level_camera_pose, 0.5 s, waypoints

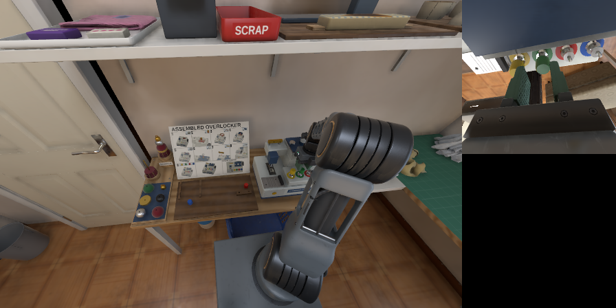R 326 547 439, 1 100 0, 99 -1 11, 33. Base. Camera 749, 0 73 68, 100 0 0
R582637360501600500599499511033 B500500500

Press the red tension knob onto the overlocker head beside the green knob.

R554635361500600500599500511040
